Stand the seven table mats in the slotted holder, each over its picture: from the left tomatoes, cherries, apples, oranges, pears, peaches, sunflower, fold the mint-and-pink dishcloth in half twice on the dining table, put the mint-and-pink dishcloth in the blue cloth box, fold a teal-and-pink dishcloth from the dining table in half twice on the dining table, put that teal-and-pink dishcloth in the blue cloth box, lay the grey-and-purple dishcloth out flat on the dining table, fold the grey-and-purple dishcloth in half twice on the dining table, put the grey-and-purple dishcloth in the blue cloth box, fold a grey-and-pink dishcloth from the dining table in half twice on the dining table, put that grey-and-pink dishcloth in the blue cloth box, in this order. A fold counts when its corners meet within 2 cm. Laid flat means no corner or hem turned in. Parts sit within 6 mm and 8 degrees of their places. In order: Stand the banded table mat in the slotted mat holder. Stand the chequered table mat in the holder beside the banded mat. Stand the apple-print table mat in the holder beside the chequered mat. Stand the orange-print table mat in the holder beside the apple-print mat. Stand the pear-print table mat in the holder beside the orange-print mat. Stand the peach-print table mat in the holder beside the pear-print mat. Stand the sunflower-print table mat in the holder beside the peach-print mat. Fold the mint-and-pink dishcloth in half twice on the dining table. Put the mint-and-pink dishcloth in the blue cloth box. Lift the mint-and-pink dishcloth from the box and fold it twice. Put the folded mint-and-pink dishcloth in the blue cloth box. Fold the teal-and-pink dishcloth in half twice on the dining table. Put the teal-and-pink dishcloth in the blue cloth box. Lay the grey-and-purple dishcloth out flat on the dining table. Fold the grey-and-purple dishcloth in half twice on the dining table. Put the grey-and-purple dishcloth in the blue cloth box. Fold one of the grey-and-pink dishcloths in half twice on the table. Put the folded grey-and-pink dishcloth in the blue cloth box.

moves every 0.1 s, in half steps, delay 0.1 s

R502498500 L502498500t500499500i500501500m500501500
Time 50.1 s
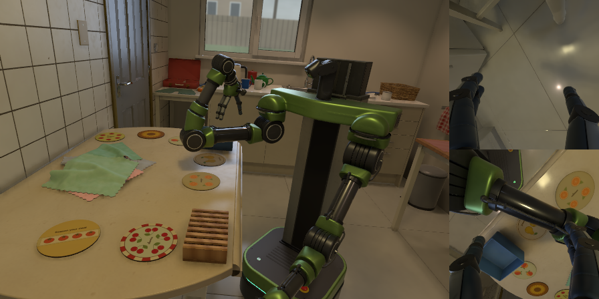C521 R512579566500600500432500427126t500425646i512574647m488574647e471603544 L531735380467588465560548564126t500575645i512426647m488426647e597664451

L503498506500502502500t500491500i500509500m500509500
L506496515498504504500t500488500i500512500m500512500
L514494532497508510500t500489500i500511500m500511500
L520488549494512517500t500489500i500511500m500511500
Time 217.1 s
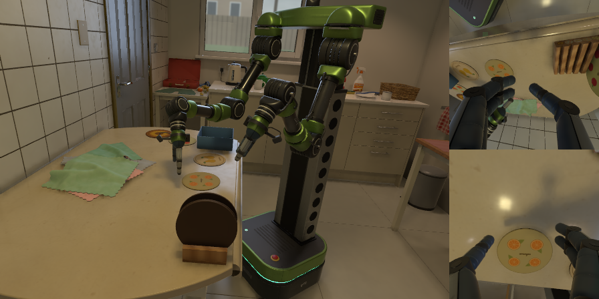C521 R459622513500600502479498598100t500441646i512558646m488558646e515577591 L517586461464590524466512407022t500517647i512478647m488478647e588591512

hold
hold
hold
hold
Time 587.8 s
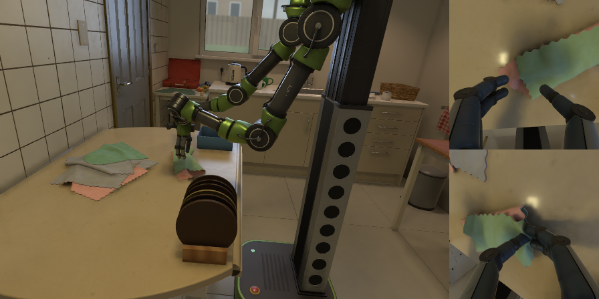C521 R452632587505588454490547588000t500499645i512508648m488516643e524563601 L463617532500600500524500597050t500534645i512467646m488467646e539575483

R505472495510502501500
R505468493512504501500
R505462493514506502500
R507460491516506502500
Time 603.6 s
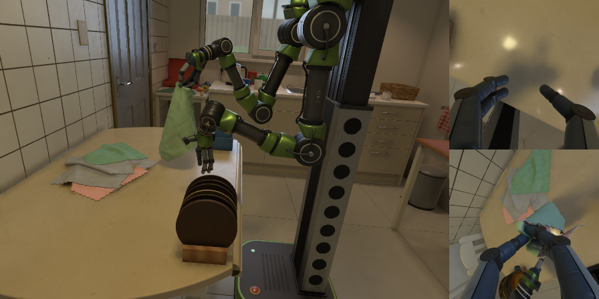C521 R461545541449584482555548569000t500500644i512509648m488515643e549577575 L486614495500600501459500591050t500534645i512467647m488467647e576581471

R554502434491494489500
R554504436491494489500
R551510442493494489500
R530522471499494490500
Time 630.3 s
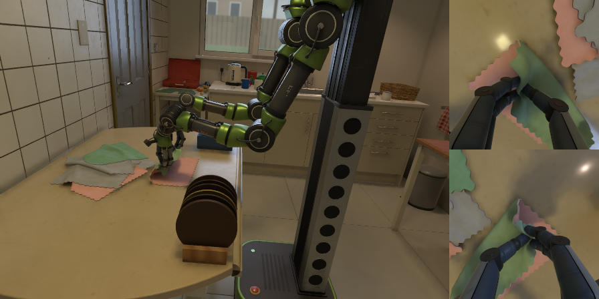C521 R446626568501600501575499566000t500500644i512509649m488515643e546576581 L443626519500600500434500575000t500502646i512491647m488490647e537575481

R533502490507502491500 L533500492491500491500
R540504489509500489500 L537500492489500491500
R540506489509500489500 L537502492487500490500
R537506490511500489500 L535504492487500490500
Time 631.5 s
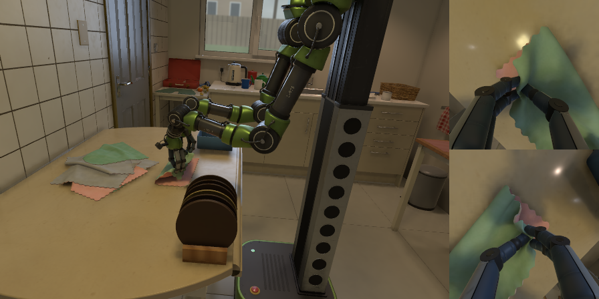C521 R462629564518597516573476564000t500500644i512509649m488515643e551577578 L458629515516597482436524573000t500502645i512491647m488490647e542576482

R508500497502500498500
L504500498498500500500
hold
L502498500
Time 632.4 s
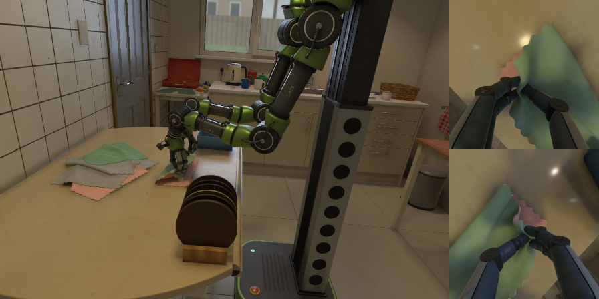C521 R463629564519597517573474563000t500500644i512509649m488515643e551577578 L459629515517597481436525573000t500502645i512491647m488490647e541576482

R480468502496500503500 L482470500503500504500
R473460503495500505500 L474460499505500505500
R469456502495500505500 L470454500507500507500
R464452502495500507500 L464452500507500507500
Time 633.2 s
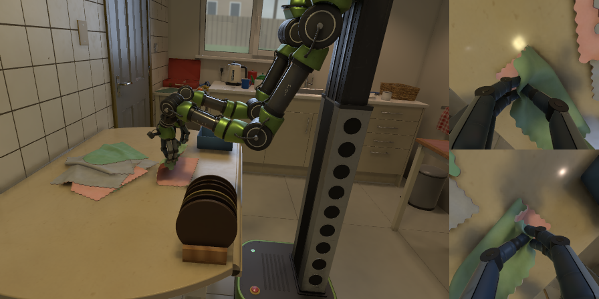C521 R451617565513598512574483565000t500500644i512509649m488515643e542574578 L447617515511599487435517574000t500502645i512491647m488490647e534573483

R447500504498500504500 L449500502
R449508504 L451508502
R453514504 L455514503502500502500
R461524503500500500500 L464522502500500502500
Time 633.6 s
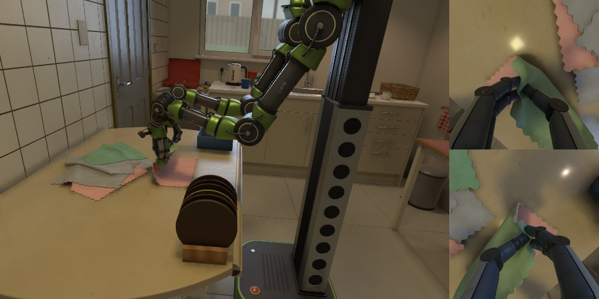C521 R442618565512599511574484565000t500500644i512509649m488515643e534571578 L438618516511599489435516574000t500502645i512491647m488490647e526570484

R472530501502500498500 L474530501498500500500
R486538498504500497500 L486536500494500497500
R498540498507500495500 L498540502493500495500
R510538499507500493500 L510538501493500493500
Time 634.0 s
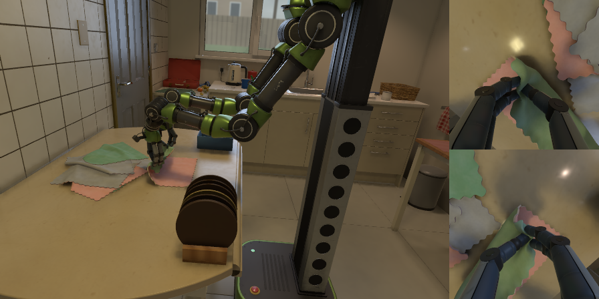C521 R438625566515598513574480564000t500500644i512509649m488515643e530568577 L435625516513598485435519574000t500502645i512491647m488490647e522567486

R518532500507500495500 L520534500493500495500
R526526499505500495500 L526526499495500495500
R532522498505500495500 L532522498495500495500
R537516496505500495500 L537518496495500495500
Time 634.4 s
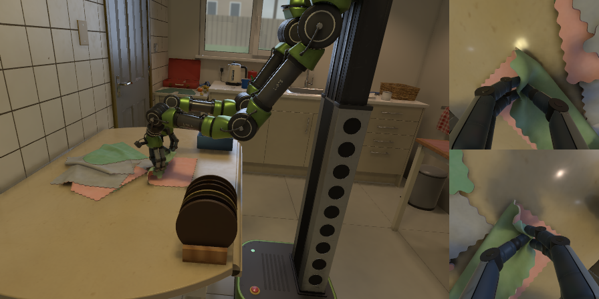C521 R441630565518597516573476564000t500500644i512509649m488515643e531569577 L438630516516597482436523573000t500502645i512491647m488490647e523568486

R537514496504500497500 L537516496
R537512496504500497500 L536512498496500498500
R534508498 L534508498496500498500
R536508498502500496500 L534504498
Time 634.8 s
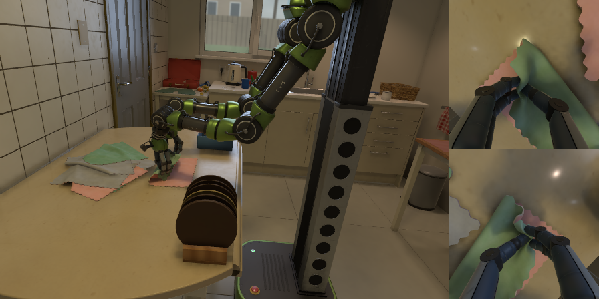C521 R447632565520596518573473563000t500500644i512509649m488515643e535571576 L444632516517596480436526573000t500502645i512491647m488490647e528570486

R534504500 L534504498498500498500
R536502498 L534502498498500498500
R534500498 L532502498
R534500498502500500500 L532502498
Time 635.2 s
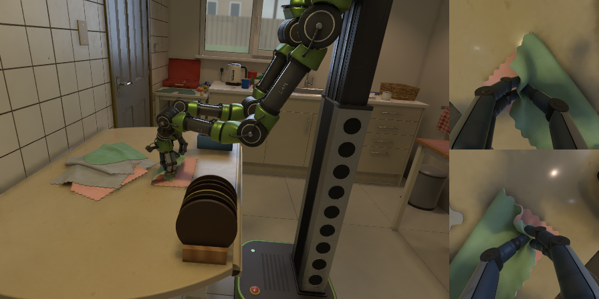C521 R453633565521596518572472563000t500500644i512509649m488515643e540574577 L450633516518596479437528572000t500502645i512491647m488490647e532572485

R534502498502500498500 L532500498
R532502498 L531500498
R528500499 L527500497498500500500
R522500499 L520500498
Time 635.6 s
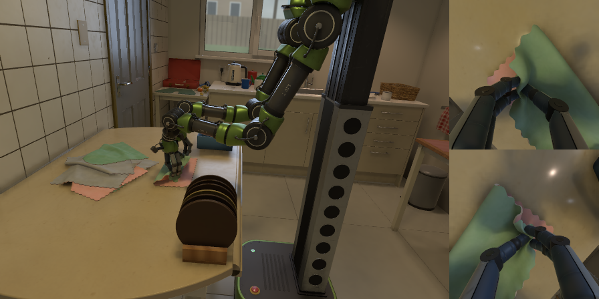C521 R458633564522596519572471563000t500500644i512509649m488515643e545575577 L455633515518596479437528572000t500502645i512491647m488490647e537574484

R516500500 L514500500
hold
hold
hold
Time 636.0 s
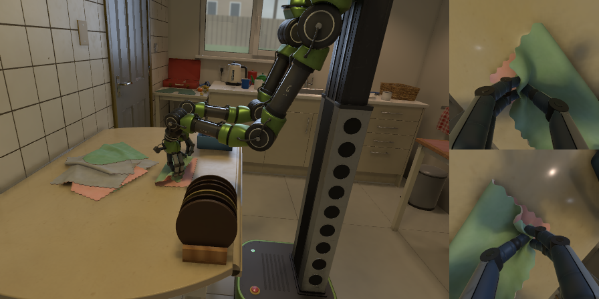C521 R460633564522596519572471563000t500500644i512509649m488515643e547576577 L456633515519596478437529572000t500502645i512491647m488490647e538575484

R500494500
R496490500500500502500 L500496498
R488480499498500504500 L498494500502500500500
R482472500495500505500 L496490500
R476462499493500507500 L494488499
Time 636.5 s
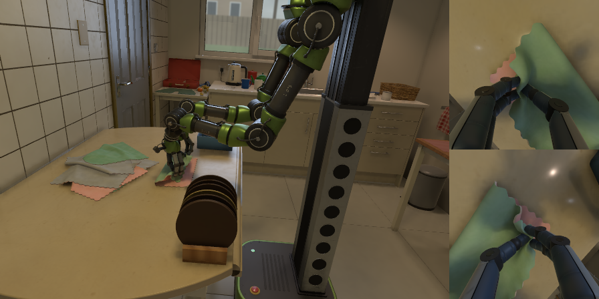C521 R458630564520596518573474563000t500500644i512509649m488515643e546576577 L456632515519596479437528572000t500502645i512491647m488490647e538575484

R472458499493500507500 L494486499502500502500
R470456498493500509500 L490484499
R468456498493500509500 L488482499503500504500
R464462500493500507500 L476478499
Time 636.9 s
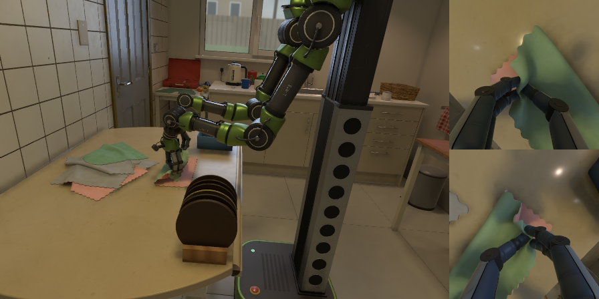C521 R453624564515598514574479564000t500500644i512509649m488515643e543575578 L454630515517596480436527573000t500502645i512491647m488490647e537574484

R460472499495500505500 L468478500503500504500
R456484501498500504500 L468482500504500502500
R454494500498500504500 L476490501
R454502500 L484496500
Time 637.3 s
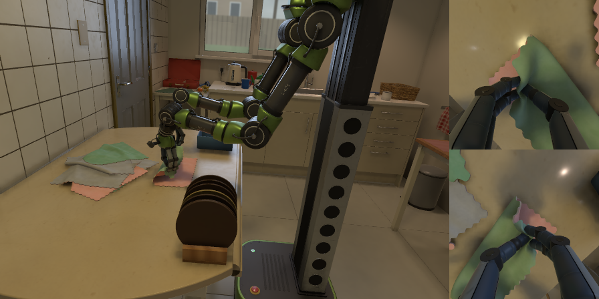C521 R445620564513599512574483565000t500500644i512509649m488515643e537572577 L449627515516597482436524573000t500502645i512491647m488490647e533573484

R454506500 L486500500
R460512501 L484504500498500500500
R468520500502500498500 L478506501
R480528502504500497500 L484512502498500498500
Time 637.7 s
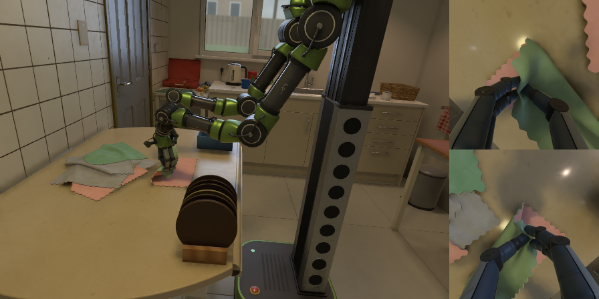C521 R438623564513599511574483565000t500500644i512509649m488515643e530569577 L445628516516597481436525573000t500502645i512491647m488490647e530571485

R492534501507500495500 L492514501498500498500
R504532500507500495500 L504516498496500498500
R516530500507500493500 L514516498496500498500
R524522499 L518514498
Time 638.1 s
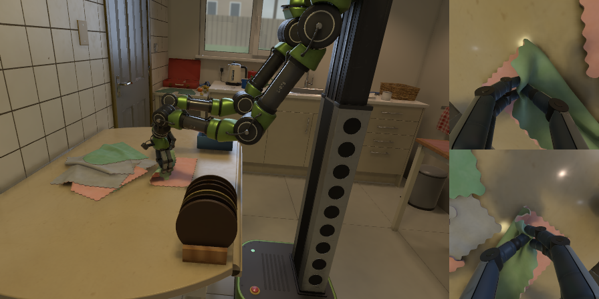C521 R438629564517597515573477564000t500500644i512509649m488515643e527567576 L445631516518596480437527572000t500502645i512491647m488490647e528570486

R530518500504500497500 L516510500498500498500
R534514500504500497500 L516506500
R534514500504500497500 L520504498498500500500
R534510500504500497500 L525502497498500500500
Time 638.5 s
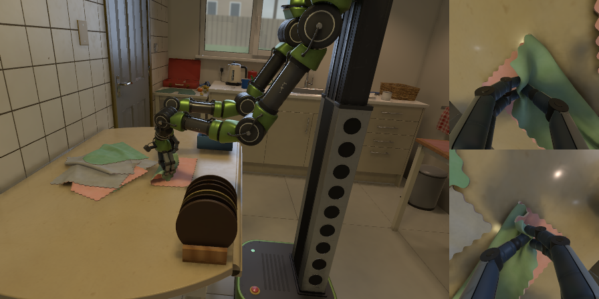C521 R442632564519597517573474564000t500500644i512509649m488515643e531569576 L448633516519596479437528572000t500502645i512491647m488490647e530571485

R534508500502500496500 L527502497
R534504500502500496500 L529502497
R532502500 L528502499
R532502500 L526502499
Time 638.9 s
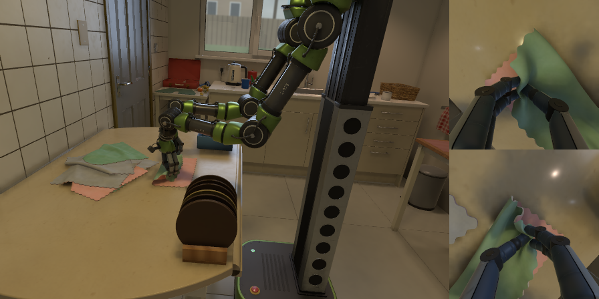C521 R448633564521596519572472563000t500500644i512509649m488515643e535571576 L452633515519596479437528572000t500502645i512491647m488490647e534573484

R532502500502502498500 L522500499
R530502500 L518498498
R526500499 L516498498
R520500498 L512500497
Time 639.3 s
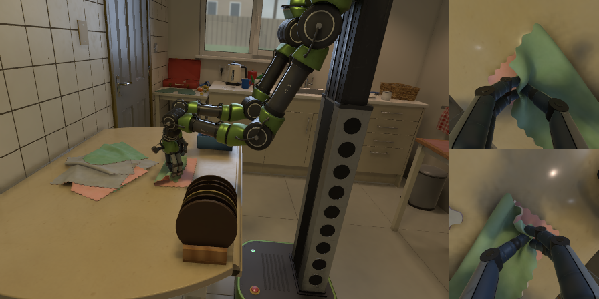C521 R453633564522596519573471562000t500500644i512509649m488515643e540573576 L455633515519596479437529572000t500502645i512491647m488490647e537575484

R514498500 L508500499
hold
R504498500
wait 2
R504500498500498500500 L504500498
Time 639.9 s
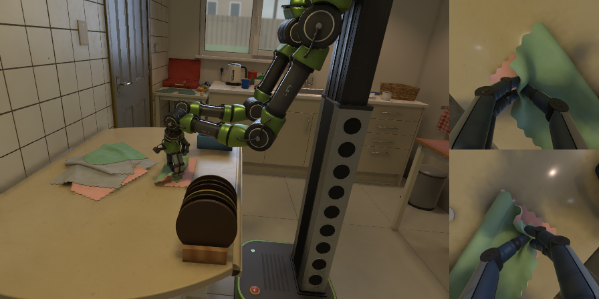C521 R455633564522596519573471562000t500500644i512509649m488515643e541574576 L456633515519596478437529572000t500502645i512491647m488490647e538575484

R508502499500496500500 L504500498500498500500
R512504497498496502500 L506504497502496500500
R515506496498494504500 L509506495504496502500
R514508498495496507500 L509508495505496507500
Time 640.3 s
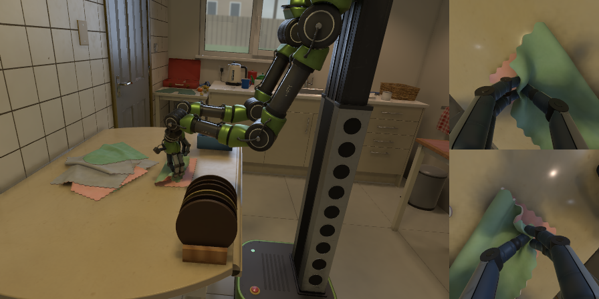C521 R456634564521596519571472564000t500500644i512509649m488515643e543575577 L457634515519596480436528571000t500502645i512491647m488490647e539575483

R512508497491496509500 L509510495509496509500
R508508501488498513500 L506510497512498514500
R508510501486500514500 L506512497516498514500
R506510503484500516500 L506512497516500516500
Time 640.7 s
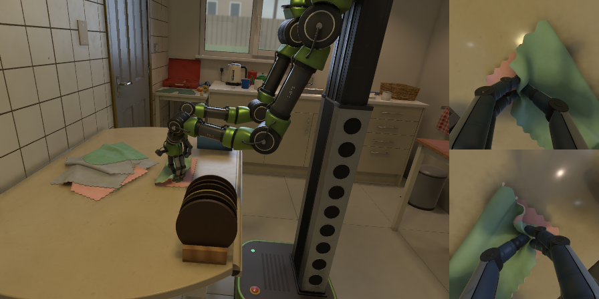C521 R457636564514598513572481567000t500500644i512509649m488515643e548577578 L457636514513598486433519572000t500502645i512491647m488490646e544577480

R506510501484500516500 L504512497516500516500
R504508500486500514500 L504508497514500514500
R504506500490500513500 L504506498511500511500
L502506498
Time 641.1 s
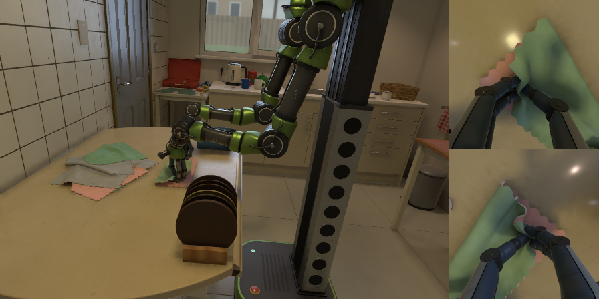C521 R458637564505600505573493568000t500500644i512509649m488515643e554578580 L458637514504600495432507573000t500502645i512491647m488490646e550579478

R502502500498500504500 L502506500504500502500
Lt500477486
hold
L502504500
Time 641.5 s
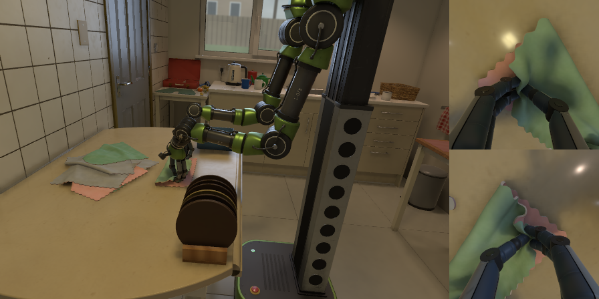C521 R458637564503600504573495568000t500500644i512509649m488515643e555578580 L458638514503600497432505573000t500502645i512491647m488490646e550579477

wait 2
R509504507496500503500 L507506493503500504500
R516504514493500507500t500512492i500482491m500499500 L514506488509500509500t500486491i500512494m500511495
R520504517493500507500t500492499i500501496m500506502 L516506486t500509499i500495499m500494499
R519504512t500477501i500515498m500513503 L516506488t500522500i500479500m500480500
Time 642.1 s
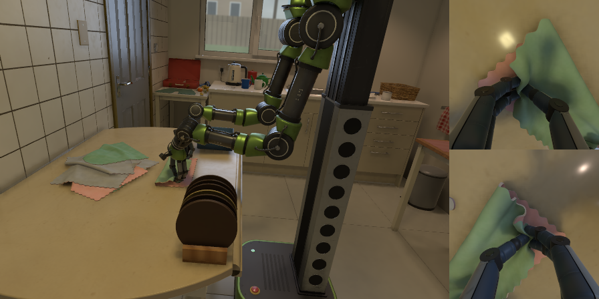C521 R459637565500600501573499568000t500499643i512508648m488516643e558579581 L459638513499600501431499573000t500504645i512491646m488491646e554580476

R513502510t500471502i500517498m500514503 L511506489t500531501i500475501m500476501
R509500509t500471501i500523500 L509504491t500532500i500474501m500475501
R509500509t500478500i500520500 L509504493t500526499i500479500m500480500
R509500509t500485500i500516500m500503501 L509506493t500518499i500484500m500485500
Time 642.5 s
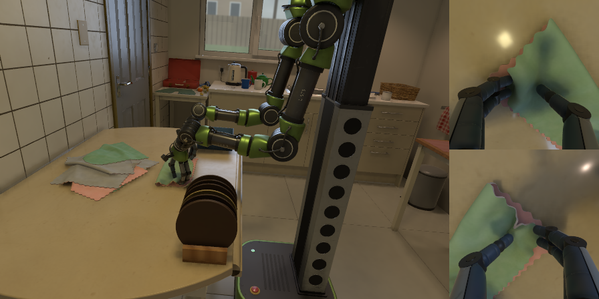C521 R461638567500600500573500568044t500467645i512529646m488528646e560580581 L460638512499600501431498573051t500537645i512469646m488468646e556580475

R511500507t500492500m500503501 L509504493t500510499i500487500m500489500
R509500507t500506500i500495500m500496500 L509504491t500493500i500503500m500504500
R508500503t500520497i500483498m500488498 L511504491t500478498i500514499m500515499
Rt500529493i500476496m500483495 L509504491t500470495i500522497m500522497
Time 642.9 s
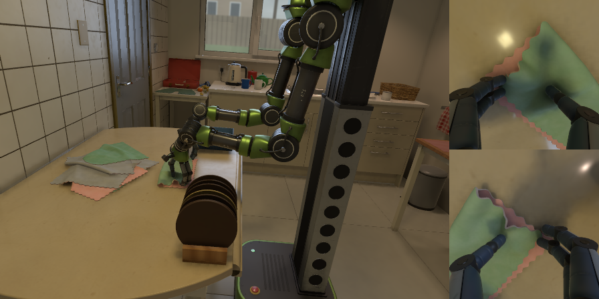C521 R462638568500600500573500568043t500468645i512530646m488524646e562580581 L461638511499600501431499573052t500536644i512467645m488466645e557580475

Rt500524493i500480495m500485495 L509504493t500476495i500519497m500519497
Rt500512497i500488498m500490498 L507502493t500486497i500513498m500514498
Rt500501502i500496501m500497501 L507500493t500497501i500506500m500506500
R502498500t500496504i500501503m500501503 L507500493t500502503i500502502m500502502
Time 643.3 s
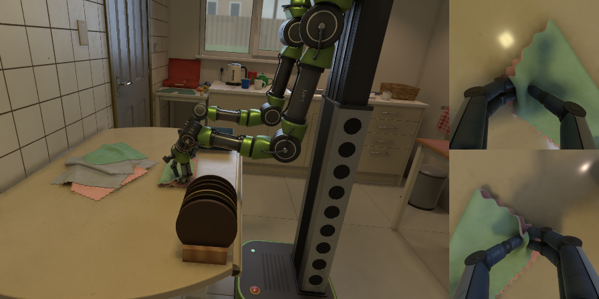C521 R462638568500600501573500568005t500489640i512512643m488510643e562580581 L462638510499600501431499573011t500514640i512486643m488485643e558580474

Rt500495504 L507500495t500504503i500499502
Rt500496503 L507500495t500503503i500498502m500499502
Rt500497502i500501501m500501501 Lt500503502i500498502m500498502
Rm500501501 Lt500503502i500498502
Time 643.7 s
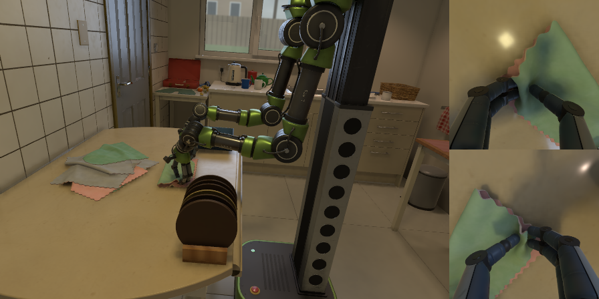C521 R462638568500600501573500568012t500484644i512514645m488512645e562580581 L463638509499600501431499573014t500517644i512486644m488486645e559580474

Rt500498501i500501501
Rt500498501m500501501
hold
hold
Lt500502501m500498501
Rt500498501
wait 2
Rm500501501
Ri500501501m500502501 Li500498501
R502498500t500493501i500507501m500508501 L504502498
R502494500t500487501i500514501m500516501 L504498498
R504490502t500484500i500516500m500519500 L504492498498500498500
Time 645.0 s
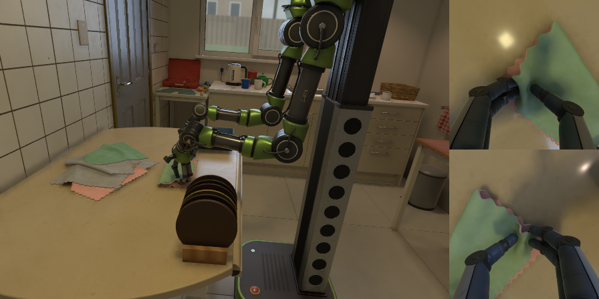C521 R462637568500600500573500568025t500477646i512521647m488518647e562580581 L463638509499600501431499573016t500519645i512486645m488485646e559581474

R506484503t500487500m500517500 L506486497
R507478505498500500500m500509500 L507478495
R513472508496500502500t500498500i500503500m500503500 L513472490502500502500
R518466514493500505500 L518466482505500505500
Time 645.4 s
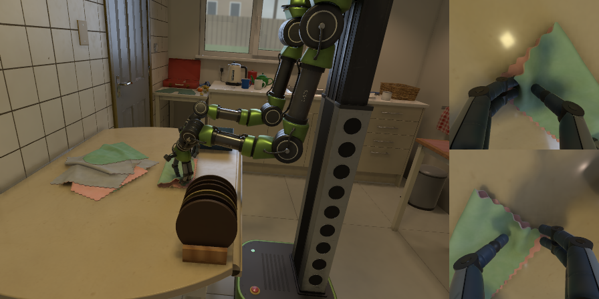C521 R463634569500600500573501568051t500465645i512532647m488533647e563580581 L464635508500600500431499573018t500520645i512485646m488484646e560581474

R526462519491500509500 L525464475507500507500
R530460522491500511500 L528460471509500509500
R532462522491500511500 L530462471509500509500t500505500i500491500m500492500
R530468520493500509500 L527464475511500509500t500514500i500483500m500483500
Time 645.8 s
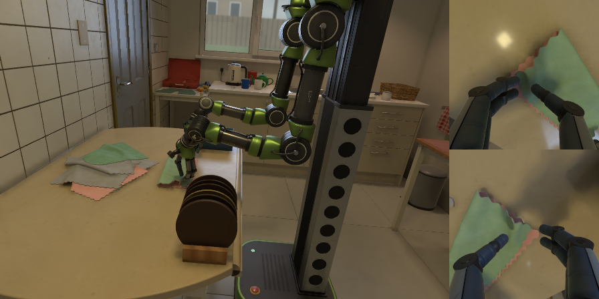C521 R468628572494600494573508568051t500465645i512533647m488533647e570581582 L468628503495600505432493573021t500521645i512483646m488483646e568581472

R524472517493500507500 L523470479509500507500i500484500
R517480512495500505500 L516480484505500505500t500509500
R511488509496500503500 L511486489
L507492495502500502500
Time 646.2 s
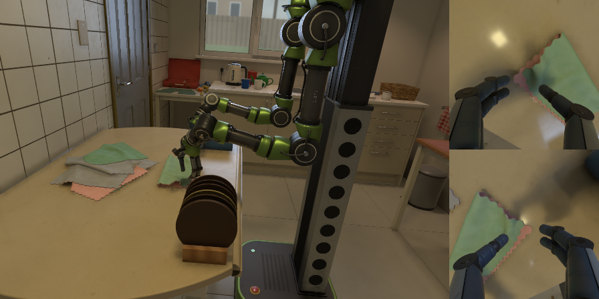C521 R471624575490599490572514568051t500465645i512533647m488533647e575581582 L471624500491599509432487572049t500533645i512468646m488468646e573581471

hold
R502498500 L502500500
hold
hold
R500500498500502500500t500505500i500495500m500495500 L497498510500504500500t500495500i500504500m500504500
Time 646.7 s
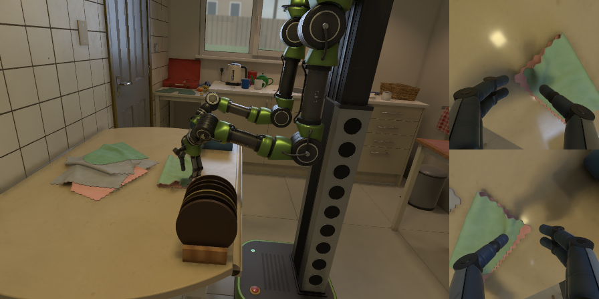C521 R471624575490599490572514568051t500465645i512533647m488533647e575581582 L471624500491599510432486572049t500534645i512467646m488467646e574581471

R498500496500506502500 L491500521502508500500
R497502492497510506500t500505500i500495500m500495500 L481500542504514502500i500504500m500504500
R495504489495516509500t500505500i500495500m500495500 L471500559506518503500t500495500i500504500m500504500
R496506485493518511500t500505500i500495500m500495500 L465500572508522503500t500495500i500504500m500504500
